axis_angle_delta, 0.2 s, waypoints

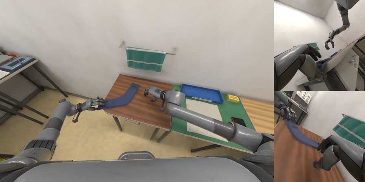R 500 -101 893, 24 19 -95, 72 62 31, 39, tips 17 19 124, 26 75 125, 6 75 125, -15 75 121. L 485 265 810, 21 -82 -53, -14 51 -85, 55, tips 17 -11 124, 27 -83 125, 6 -81 124, -16 -81 121. Base. Head -2 52. Camera 125 -2 1442, 62 -2 -78, -3 -100 0

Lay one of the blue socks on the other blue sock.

right position: 0.0 0.0 0.0; gripper: 3.9; thumb: 0.0 0.0 0.0; index: 0.0 0.0 0.0; middle: 0.0 0.0 0.0; ring: 0.0 0.0 0.0
left position: 0.0 0.1 0.5; rotation: 0.99 0.17 0.00 2.5; gripper: 4.8; thumb: 0.0 -0.4 0.0; index: 0.0 0.4 0.0; middle: 0.0 0.5 0.0; ring: 0.0 0.5 0.0
base: 0.0 0.0 0.0
